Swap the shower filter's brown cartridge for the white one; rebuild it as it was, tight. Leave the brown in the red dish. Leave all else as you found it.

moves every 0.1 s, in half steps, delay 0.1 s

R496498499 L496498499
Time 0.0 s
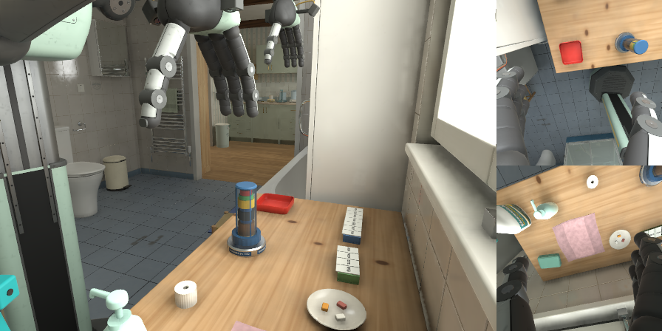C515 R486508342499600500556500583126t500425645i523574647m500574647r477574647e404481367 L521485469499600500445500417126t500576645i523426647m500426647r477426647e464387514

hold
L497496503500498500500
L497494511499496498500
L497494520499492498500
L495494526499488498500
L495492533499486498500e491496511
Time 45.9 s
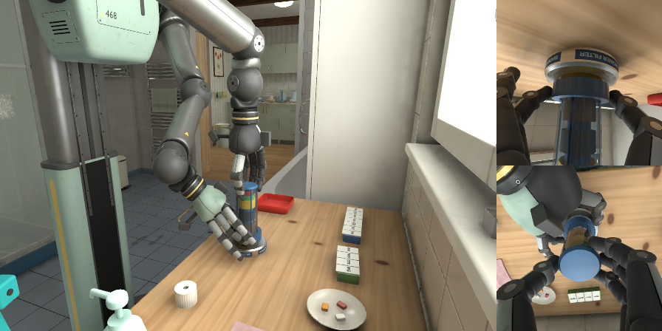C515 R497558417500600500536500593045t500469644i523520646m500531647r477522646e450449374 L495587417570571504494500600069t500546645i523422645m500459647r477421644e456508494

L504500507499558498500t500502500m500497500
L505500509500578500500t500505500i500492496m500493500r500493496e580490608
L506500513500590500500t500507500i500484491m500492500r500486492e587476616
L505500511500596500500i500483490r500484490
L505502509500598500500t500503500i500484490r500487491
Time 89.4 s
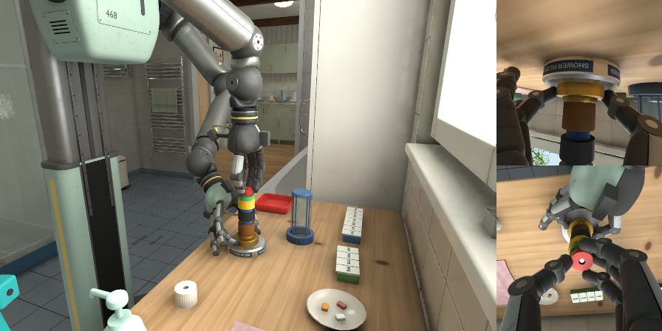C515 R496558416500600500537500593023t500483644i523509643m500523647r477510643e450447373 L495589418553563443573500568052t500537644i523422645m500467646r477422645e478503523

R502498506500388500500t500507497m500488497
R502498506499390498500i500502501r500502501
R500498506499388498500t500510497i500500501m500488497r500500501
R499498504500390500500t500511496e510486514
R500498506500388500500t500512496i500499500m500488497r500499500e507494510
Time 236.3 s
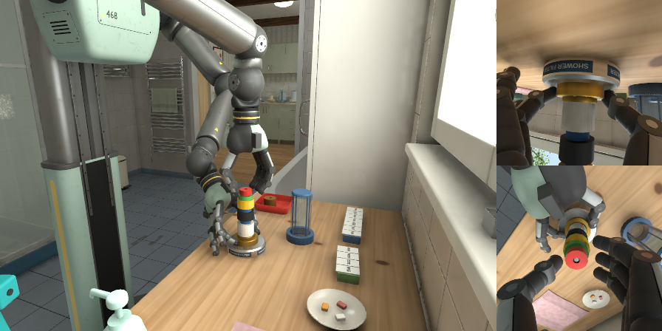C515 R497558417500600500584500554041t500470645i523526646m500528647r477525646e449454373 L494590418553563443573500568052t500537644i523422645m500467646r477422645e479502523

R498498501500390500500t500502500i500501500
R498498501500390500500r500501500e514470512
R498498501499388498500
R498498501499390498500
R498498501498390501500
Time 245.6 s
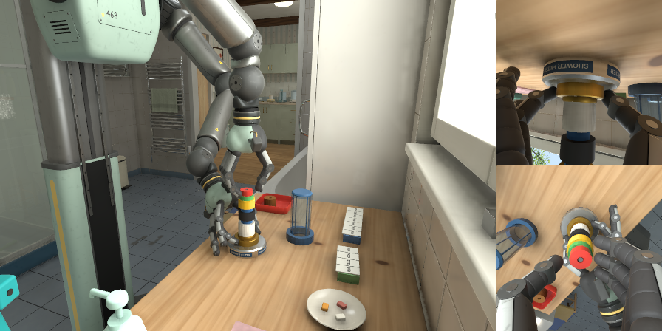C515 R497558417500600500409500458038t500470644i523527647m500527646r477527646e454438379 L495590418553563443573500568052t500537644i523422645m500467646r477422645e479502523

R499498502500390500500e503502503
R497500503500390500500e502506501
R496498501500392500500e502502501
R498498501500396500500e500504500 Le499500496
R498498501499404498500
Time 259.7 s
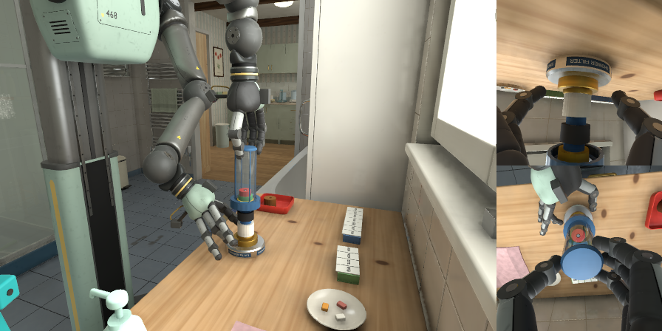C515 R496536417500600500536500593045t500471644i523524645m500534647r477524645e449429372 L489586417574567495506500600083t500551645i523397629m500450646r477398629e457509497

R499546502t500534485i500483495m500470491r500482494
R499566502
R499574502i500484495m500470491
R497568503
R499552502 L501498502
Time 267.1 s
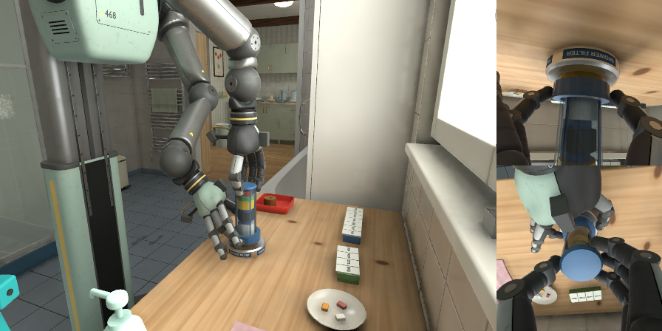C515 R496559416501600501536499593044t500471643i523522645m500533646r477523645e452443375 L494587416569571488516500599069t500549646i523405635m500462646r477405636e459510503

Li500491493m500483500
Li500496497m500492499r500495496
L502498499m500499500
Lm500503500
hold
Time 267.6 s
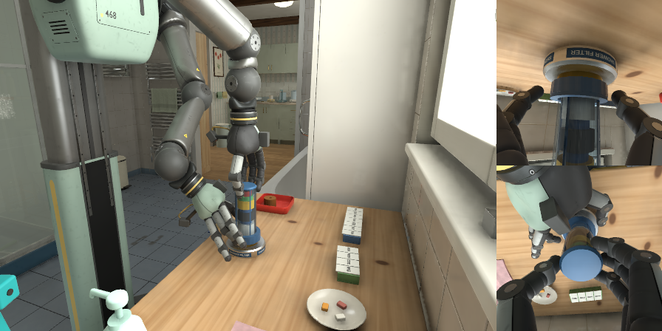C515 R496559416501600501536499593044t500471643i523522645m500533646r477523645e452443375 L494587417570571497505500600086t500551645i523397629m500448646r477397629e456510498

L500500500
L501500498
hold
hold
hold
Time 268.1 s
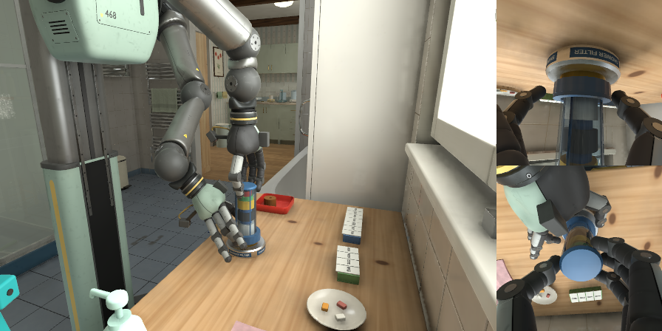C515 R496559416501600501536499593044t500471643i523522645m500533646r477523645e452443375 L494587416570571496506500600083t500551645i523397629m500450646r477397629e455509497

hold
Le511496503
hold
L501498502500494500500t500498500m500504500e509494495
L497500503498486501500t500494500m500507500e497492482
L499498502498486501500t500491500m500510500
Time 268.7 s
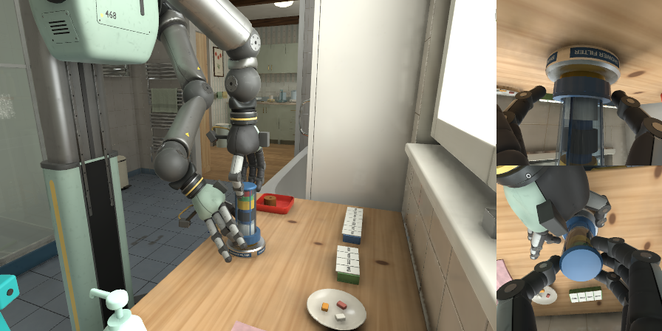C515 R496559416501600501536499593044t500471643i523522645m500533646r477523645e452443375 L494587416570571498504499600082t500551645i523397629m500451646r477397629e457508497

L501498502500492500500t500491500m500505500
Lt500498500m500505500
Lt500501500m500505500r500501501
L500498500500508500500t500489499i500504504m500524496r500504503
L501500504500524500500t500475496i500506505m500540488r500506505
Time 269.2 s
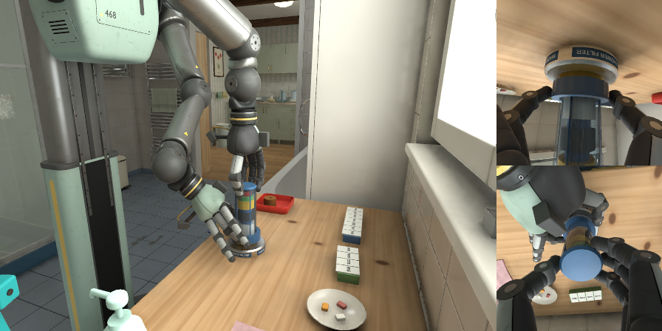C515 R496559416501600501536499593044t500471643i523522645m500533646r477523645e452443375 L494587416571571502497500600069t500546645i523397629m500459647r477397629e456508495

L504500507500548500500t500467493i500506505m500545483r500506505
L505500511500570500500t500471494i500506505m500539486r500506505
L508500512500584500500i500506505m500538488r500506505
L510500512500594500500t500475496i500507505m500533491r500507505e582472615
L513500509500600500500t500479497m500529493r500507505e585454602
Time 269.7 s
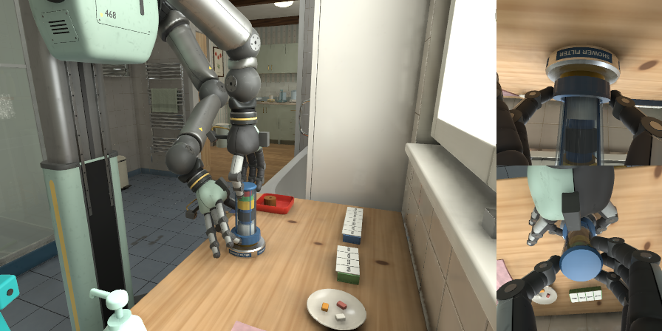C515 R496559416501600501536499593044t500471643i523522645m500533646r477523645e452443375 L494587417563571469545499589064t500545645i523405635m500463646r477405636e470508515

L515500508500600500500t500482498i500504503m500525495r500506504e577440575
L516500506500600500500t500483498i500505503m500523495r500506503e571432541
L516500504500600500500t500484499m500522496r500504502e562430506
L515500502500600500500i500502501r500503502e553432467
L514502498502600501500t500484498i500502501m500524495r500505502
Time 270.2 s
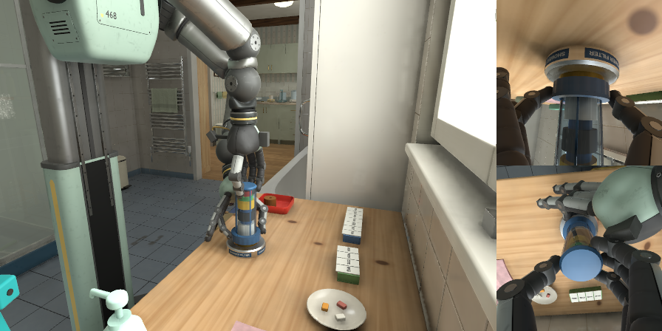C515 R496559416501600500536499593044t500471643i523522645m500533646r477523645e452443375 L495587419513570430599499517065t500544645i523413641m500462646r477415642e489492532

L512502498502592499500t500483498i500503501m500526495r500504502
L510502497502580499500r500502501
L510502497502570499500i500503502r500503501
L508502498502556499500i500504502
L506502498500544500500
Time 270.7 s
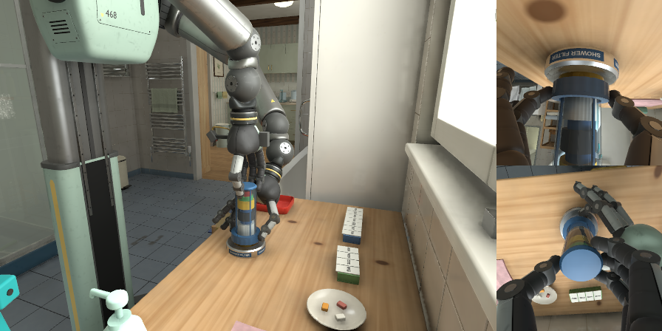C515 R496559416501600500536499593044t500471643i523522645m500533646r477523645e452443375 L497587419461570440584500446065t500544645i523417643m500461646r477418643e492481507

L504500499499526498500i500501500r500502501
Li500501500
Lt500484498i500502500
L501500502
Lt500481498m500530493
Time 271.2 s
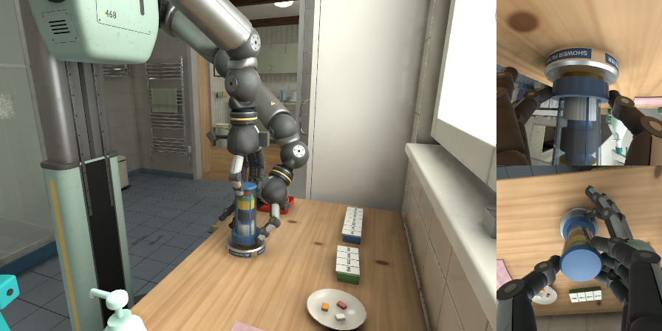C515 R496559416501600501536499593044t500471643i523522645m500533646r477523645e452443375 L497587418447570453566500425065t500543645i523421644m500461646r477422645e484484493

Lt500473495i500499500m500541487r500499499
Li500499500m500540488
L501500502500502500500t500490499m500516498r500499500
L501500502500506500500t500501500i500501500m500499500r500500501
L501500502499506498500r500501501
L501500502499500498500t500501500m500499500
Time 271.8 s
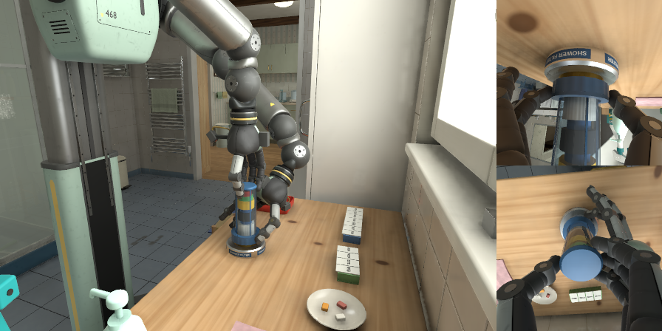C515 R496559416501600501536499593044t500471643i523522645m500533646r477523645e452443375 L497587418446570454565501424066t500544645i523421645m500460647r477421645e481485491

L499502502500486500500t500501500r500501500
L495500506500474500500t500504500i500498499m500498500r500498499
L493498506500462500500t500505500r500498499e554494590
L495496504498452501500
L493496504498444501500i500496499r500496498
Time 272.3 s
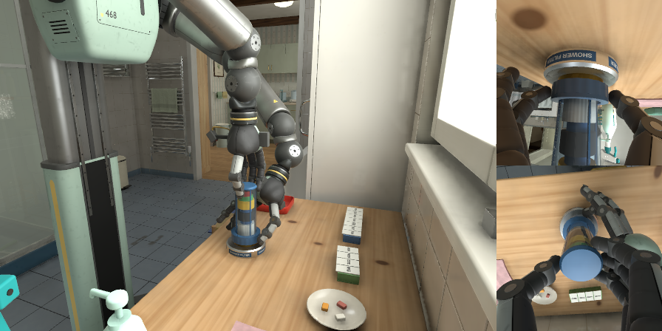C515 R496559416501600501536499593044t500471643i523522645m500533646r477523645e452443375 L497588419455571446577500436072t500547645i523421644m500457647r477421645e490483503

L492498500500430500500t500504500i500487493m500495500r500487493
L489498499500416500500t500504500i500484491m500494500r500483490
L489498499499406498500i500485490m500494500r500483489
L489498497498404499500i500489492r500488491
L488500493498404501500i500492494r500495496
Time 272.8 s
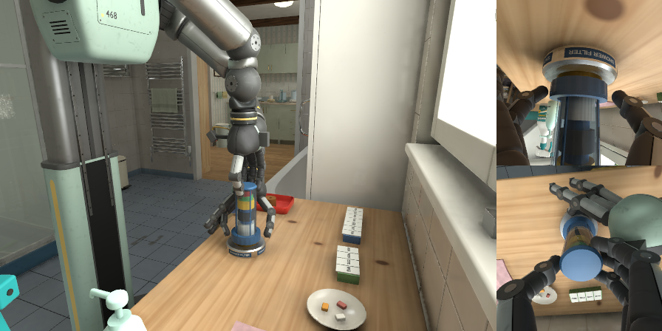C515 R496559416501600500536499593044t500471643i523522645m500533646r477523645e452443375 L496587418501571430600500501082t500552645i523406636m500452647r477405636e487495533

L488502493500402500500t500498500r500496496
L489502491499400498500i500497497r500497497e425558437
L486502489499400498500r500497497e428544398
L486502489500406500500r500497498e429526375
L488502489500412500500i500496496e432506364
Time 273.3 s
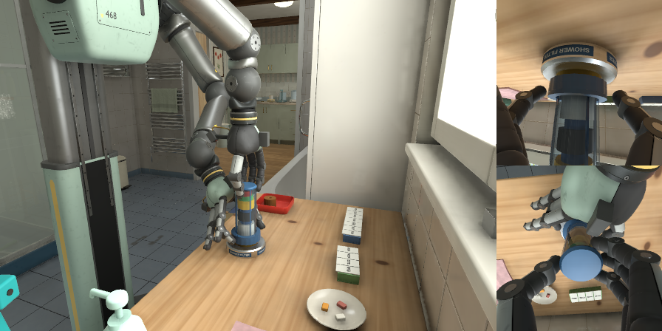C515 R496559416501600500536499593044t500471643i523522645m500533646r477523645e452444375 L495587418556571457561500580084t500552645i523400631m500451647r477401632e468511524

L493498490501430498500i500496496r500496496e445492379
L493496490501448498500i500496496r500498498e452488404
L498496494499468498500i500496496
L499498498i500496496
Li500496496
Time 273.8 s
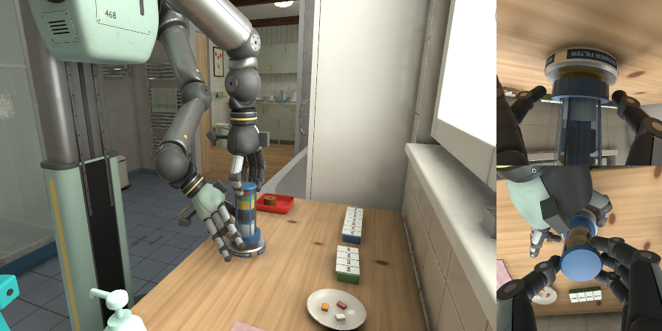C515 R496559416501600501536499593044t500471643i523522645m500533646r477523645e452443375 L494587416570571495506500600083t500552645i523401633m500451647r477398629e455510498

hold
hold
Le508496500
Li500496496e517492501
Le521492502
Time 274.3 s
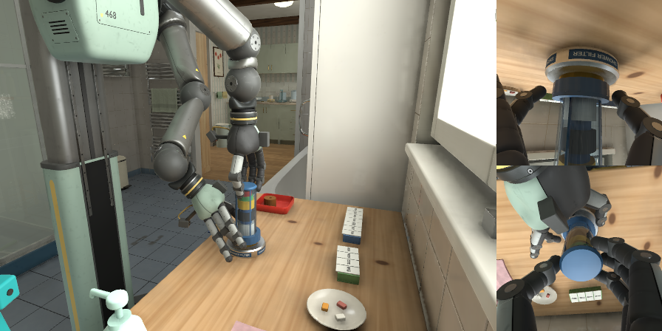C515 R496559416501600501536499593044t500471643i523522645m500533646r477523645e452443375 L494587416571571496506500600083t500552645i523402633m500451647r477398629e455510498

Le522492504
L501498502500494500500t500497500m500504500
L500498500500486500500t500493500m500507500
L498500499501484502500t500490500m500510500
Lt500490500m500505500
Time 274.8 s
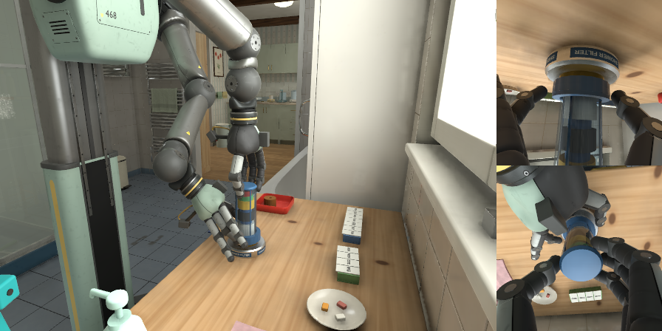C515 R496559416501600501536499593044t500471643i523522645m500533646r477523645e452443375 L494587416571570498503500600081t500551645i523402633m500452646r477398629e458508496

Lt500503500m500505500
Lt500501500i500496496m500505500r500501501
L502498501500508500500t500488499i500498498m500524496r500504504
L501500504500524500500t500473496i500501501m500540488r500506505
L504500507500548500500t500467493i500504503m500545483r500506505e559502572
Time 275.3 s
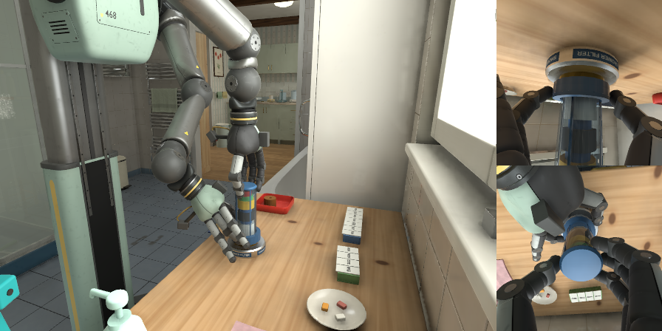C515 R496559416501600501536499593044t500471643i523522645m500533646r477523645e452443375 L494587416571571501499500600067t500547645i523402634m500462647r477398630e457508495

L505500511498570501500t500469494i500505504m500542485r500506505
L508500512498584501500t500469493i500505504r500506505
L511500509500592500500t500473495i500505504m500537488r500507505
L513498509499598498500t500476496m500533491e580450593
L514498506500600500500t500479497m500530492e579434570
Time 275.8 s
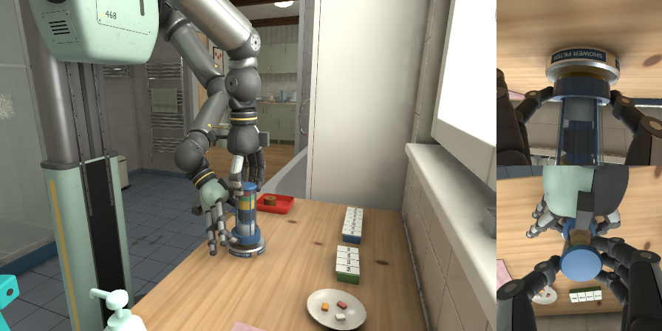C515 R496559416501600500536499593044t500471643i523522645m500533646r477523645e452444375 L494587417556571458560500580064t500545645i523408638m500463646r477407637e476505520

L516498504500600500500t500481498m500527494r500504502e570430538
L515498502500600500500t500482498m500526494r500505503e560430505
L516500499500602500500r500505503e549434469
L516500497501602502500r500505503e535442429
L513500496502594499500e514456402
